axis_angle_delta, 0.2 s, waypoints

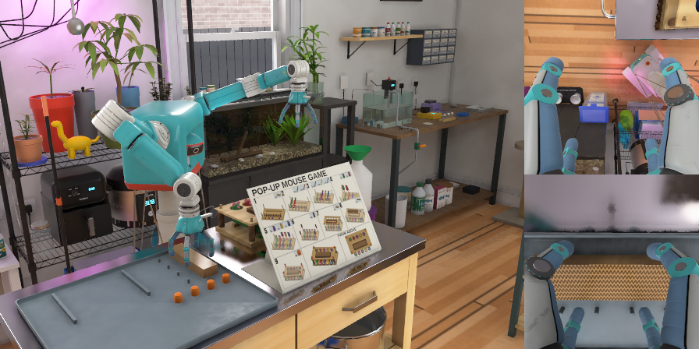R 243 -608 958, 0 0 -100, 1 -100 0, 107, tips 0 -61 124, 58 0 123, 0 59 123, -59 0 123. L 541 94 1226, 0 0 -100, 0 -100 0, 126, tips 0 73 123, 73 0 123, 0 -73 123, -73 0 123. Base. Camera 601 -1956 1625, -10 95 -29, 100 10 -2

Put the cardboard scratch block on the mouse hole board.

right position: -0.1 0.0 -0.5; rotation: -0.50 0.56 -0.66 0.1; gripper: 10.0; thumb: 0.0 0.2 0.0; index: -0.5 0.0 0.0; middle: 0.0 -0.4 0.0; ring: 0.4 0.0 0.0
left position: 0.0 0.0 0.0
base: 0.0 0.0 0.0
